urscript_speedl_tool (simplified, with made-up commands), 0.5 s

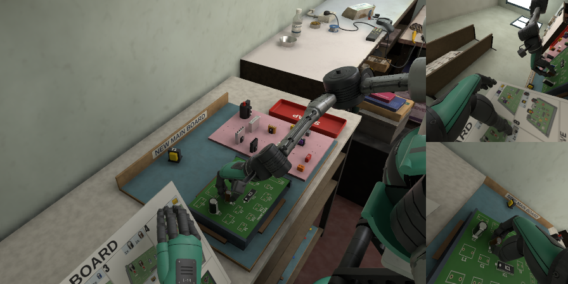R 22 699 618, -7 100 2, -73 -6 68, 8, tips 15 36 124, 23 60 125, 5 59 124, -10 43 56, -22 41 51. L -89 546 367, -39 59 71, -18 71 -68, 96, tips 15 12 123, 21 -106 124, 4 -106 125, -13 -107 122, -28 -104 102. Base. Camera 765, -2 63 78, 100 3 0

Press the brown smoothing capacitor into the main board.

right: speedl(in_tool([-0.001, 0.000, 0.022, 0.00, 0.00, 0.00]), a=5)
right: rq_move(255)
right: set_thumb([0.000, 0.008, -0.005])
right: set_index([0.000, -0.006, -0.002])
right: set_middle([0.000, -0.006, -0.003])
right: set_ring([0.000, 0.000, 0.000])
right: set_little([0.000, 0.000, 0.000])
left: speedl(in_tool([0.000, 0.000, 0.000, 0.00, 0.00, 0.00]), a=5)
left: rq_move(0)
left: set_thumb([0.000, 0.000, 0.000])
left: set_index([0.000, 0.000, 0.000])
left: set_middle([0.000, 0.000, 0.000])
left: set_ring([0.000, 0.000, 0.000])
left: set_little([0.000, 0.000, 0.000])
set_base([0.000, 0.000, 0.000])
